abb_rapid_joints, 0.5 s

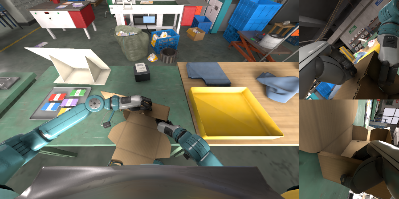R joints -14 21 -33 133 -4 -48 -53, 356 -88 862, 75 -17 -64, 22 98 -1, 7, tips 16 37 121, 21 56 121, 4 62 121. L joints 31 43 -50 117 99 -32 -53, 374 7 963, 12 -64 -76, -12 75 -65, 0, tips 14 -51 121, 22 -56 126, 3 -54 125. Torso joints 332. Base. Head 0 54. Camera 131 0 1378, 58 0 -81, 0 -100 0
T_ROB_R: MoveAbsJ [-13.6,20.6,-33.3,133.5,-3.6,-47.5,-53.2], vmax, fine, tool0;
T_ROB_R: g_MoveTo 6.6;
T_ROB_R: Set_thumb [16.1,37.3,120.6];
T_ROB_R: Set_index [20.7,55.9,121.1];
T_ROB_R: Set_middle [4.4,61.8,121.1];
T_ROB_L: MoveAbsJ [31.4,42.7,-49.9,117.2,98.7,-32.0,-53.4], vmax, fine, tool0;
T_ROB_L: g_MoveTo 0.0;
T_ROB_L: Set_thumb [13.9,-51.0,121.4];
T_ROB_L: Set_index [22.1,-55.8,126.1];
T_ROB_L: Set_middle [3.4,-54.1,125.5];
Set_torso [332.4];
Set_base [0.0,0.0,0.0];
Set_head [0.1,54.4];

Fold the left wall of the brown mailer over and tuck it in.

T_ROB_R: MoveAbsJ [-14.3,18.9,-32.5,133.4,-5.6,-47.7,-52.3], vmax, fine, tool0;
T_ROB_R: g_MoveTo 0.0;
T_ROB_R: Set_thumb [18.3,62.3,111.2];
T_ROB_R: Set_index [19.4,39.4,116.3];
T_ROB_R: Set_middle [4.3,53.7,121.0];
T_ROB_L: MoveAbsJ [31.4,42.1,-50.5,116.1,98.3,-32.3,-53.6], vmax, fine, tool0;
T_ROB_L: g_MoveTo 0.5;
T_ROB_L: Set_thumb [16.1,-48.3,122.7];
T_ROB_L: Set_index [21.1,-49.1,123.8];
T_ROB_L: Set_middle [3.8,-51.0,124.5];
Set_base [-0.1,0.3,0.0];
Set_head [0.0,54.4];
